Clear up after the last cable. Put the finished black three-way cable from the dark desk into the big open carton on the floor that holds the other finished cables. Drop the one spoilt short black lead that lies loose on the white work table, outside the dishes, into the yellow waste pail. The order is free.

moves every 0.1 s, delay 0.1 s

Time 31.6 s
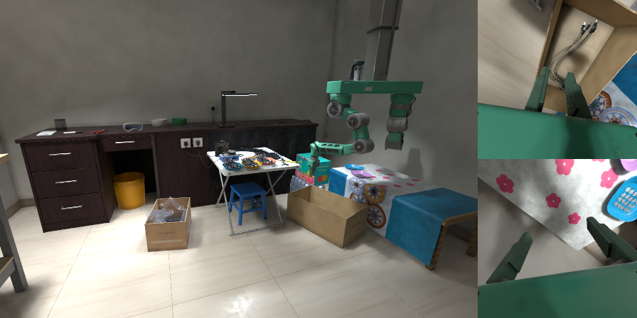C516 R839624748506600508404504527104e782593671 L645669699495600498571505570029e700587622

R526490480502511498500 L472461510501479499500
R525490479502511498500 L472461511501479498500
R523490479501510498500 L472463509501479498500
R522490478501510498500 L472464508501479499500
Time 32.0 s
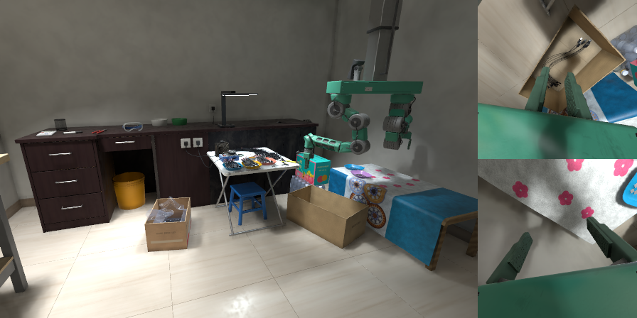C516 R849621740509599509409505541104e781592672 L634654703498600499549502587029e701591633

R522490477501511498500 L471466505500479499500
R522490475502511498500 L471469501500479499500
R521490475501511498500 L469472497501479499500
R519490474501511497500 L468476493501479500500
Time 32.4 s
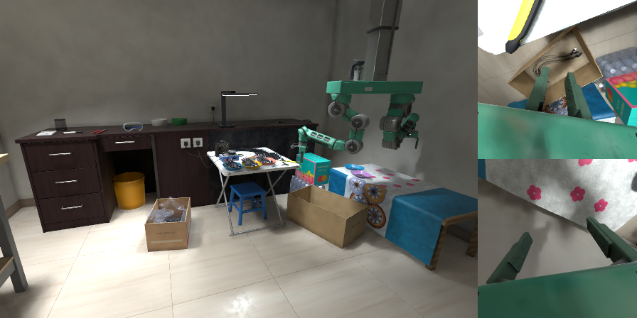C516 R858617731513599510416506553104e780592673 L623641704499600500523501597029e697593644

R518490474501511497500 L466480489500479500500
R518490473501511497500 L466483485500479500500
R516490472501511498500 L465486482500479500500
R516489471501511498500 L464489479500478500500
